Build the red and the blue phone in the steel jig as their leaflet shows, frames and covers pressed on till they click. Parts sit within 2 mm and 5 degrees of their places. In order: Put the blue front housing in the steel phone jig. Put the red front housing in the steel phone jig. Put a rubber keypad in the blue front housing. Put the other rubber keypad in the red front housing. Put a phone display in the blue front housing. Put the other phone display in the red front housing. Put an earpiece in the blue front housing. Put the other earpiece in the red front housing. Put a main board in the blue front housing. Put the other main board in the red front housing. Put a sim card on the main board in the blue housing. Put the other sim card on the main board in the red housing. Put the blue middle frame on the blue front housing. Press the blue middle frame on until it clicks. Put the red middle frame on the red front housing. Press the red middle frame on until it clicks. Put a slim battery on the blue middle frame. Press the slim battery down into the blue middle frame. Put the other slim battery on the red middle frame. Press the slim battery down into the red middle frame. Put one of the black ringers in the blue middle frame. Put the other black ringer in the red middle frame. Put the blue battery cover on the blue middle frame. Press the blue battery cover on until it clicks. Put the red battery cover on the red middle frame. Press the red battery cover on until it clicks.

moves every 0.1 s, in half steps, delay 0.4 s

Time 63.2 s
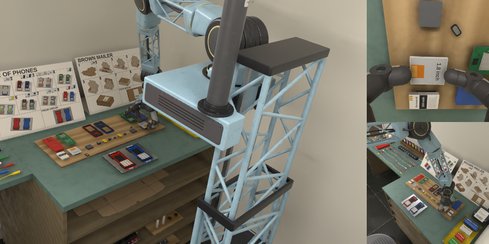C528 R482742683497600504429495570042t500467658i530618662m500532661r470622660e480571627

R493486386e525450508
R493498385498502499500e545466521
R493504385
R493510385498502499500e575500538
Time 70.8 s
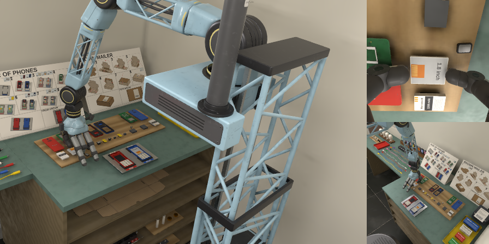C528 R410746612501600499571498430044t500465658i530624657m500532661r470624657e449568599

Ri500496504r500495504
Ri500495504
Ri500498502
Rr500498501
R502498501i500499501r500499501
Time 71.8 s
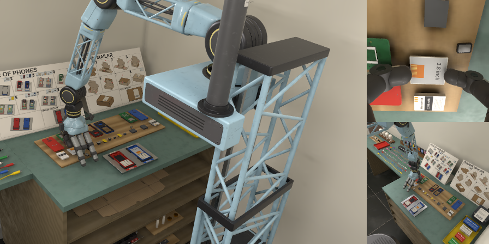C528 R411745612501600498571498430042t500466658i530620662m500532660r470618662e449567599

R555478497500598500500
R563480496500606500500
R564486497499608497500
R563490496499608497500
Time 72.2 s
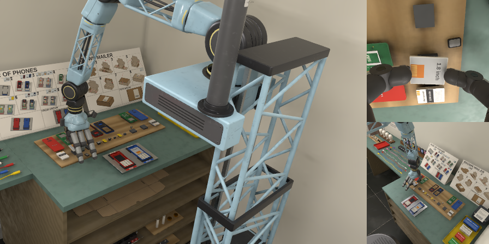C528 R414740612500600498551499414042t500466658i530619661m500532660r470618662e449560598

R564494497498606499500
R565496495500606500500
R564498497500606500500
R564502494501606498500
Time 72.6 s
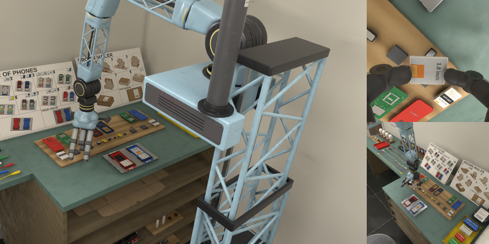C528 R426736612499600499477499403042t500466658i530618662m500532660r470618662e450554597

R563506496501606498500
R563508496500606500500
R564510494498606499500e565510567
R564514497498608499500e578518576
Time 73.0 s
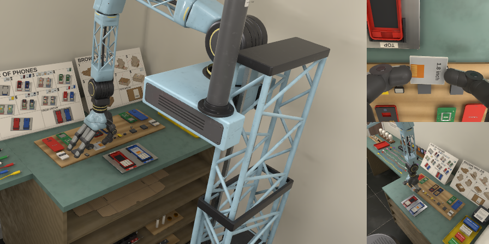C528 R440735611498600500415498447042t500466658i530618662m500532660r470618662e454551602

R564520494498616499500e595526586
R554522496500594500500e591534577
R530520499500562500500
R513514497500532500500
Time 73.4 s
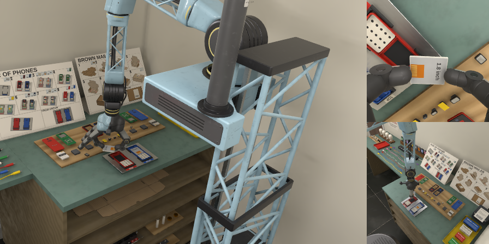C528 R451737610498600501401498515042t500466658i530618662m500532660r470618662e465553613

R503504499500510500500
hold
R500500500500500500500
hold
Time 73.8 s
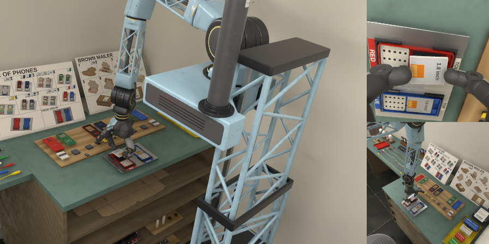C528 R461741609500600502430499571042t500466658i530618662m500532660r470618662e479559625

R498502499
R500510500502500501500
R500518500
R500518500501500503500
